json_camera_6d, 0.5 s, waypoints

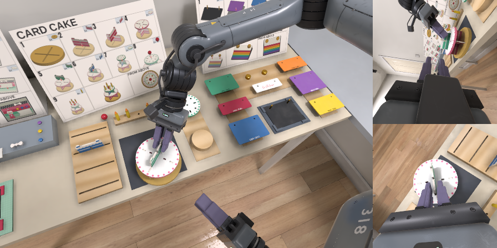R -74 60 609, -27 85 45, -91 -38 17, 16. L 38 186 502, -72 -62 32, -5 51 86, 20. Base. Camera 646, 5 -50 -86
{"right": {"position": [-0.074, 0.060, 0.609], "rotation": [-0.315, 0.363, -0.877, -0.910, -0.378, 0.170], "gripper": 0.016}, "left": {"position": [0.038, 0.186, 0.502], "rotation": [0.695, -0.601, 0.395, -0.048, 0.509, 0.859], "gripper": 0.020}, "base": [0.000, 0.000, 0.000]}

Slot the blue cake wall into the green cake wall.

{"right": {"position": [-0.076, 0.043, 0.582], "rotation": [-0.322, 0.360, -0.876, -0.906, -0.385, 0.174], "gripper": 0.016}, "left": {"position": [0.038, 0.186, 0.502], "rotation": [0.695, -0.601, 0.395, -0.048, 0.509, 0.860], "gripper": 0.020}, "base": [0.000, 0.000, 0.000]}
